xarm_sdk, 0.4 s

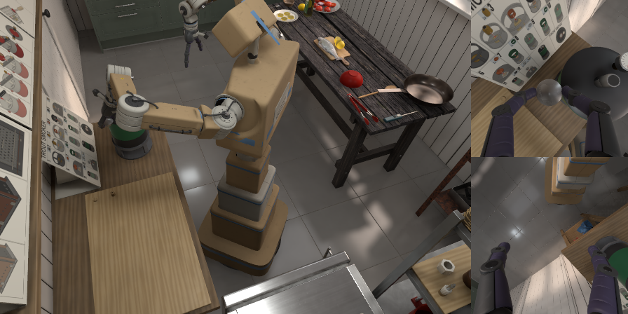R 371 -174 1237, 0 0 -100, 0 100 0, 126, tips 0 -74 146, 0 74 147. L 531 303 1170, 45 -2 -89, -5 -100 0, 39, tips 0 28 146, 0 -28 147. Base. Camera -332 1029 2148, 24 -60 -77, -92 -39 2
right.set_servo_cartesian([370.6, -174.0, 1236.8, -179.7, -0.1, 180.0])
right.set_gripper_position(850)
right.move_thumb(0.0, -74.4, 146.1)
right.move_index(0.0, 73.6, 146.7)
left.set_servo_cartesian([531.3, 302.5, 1170.3, -179.8, -27.1, -3.1])
left.set_gripper_position(265)
left.move_thumb(0.0, 27.7, 146.2)
left.move_index(0.0, -28.3, 146.7)
base.move(0.0, 0.0, 0.0)

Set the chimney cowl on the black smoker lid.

right.set_servo_cartesian([370.7, -174.8, 1236.6, -179.8, -0.1, 180.0])
left.set_servo_cartesian([538.0, 216.9, 1198.2, -179.8, -27.0, -13.7])
left.set_gripper_position(168)
left.move_thumb(0.0, 21.2, 144.6)
left.move_index(0.0, -18.4, 144.8)
base.move(-0.1, 0.0, 0.0)
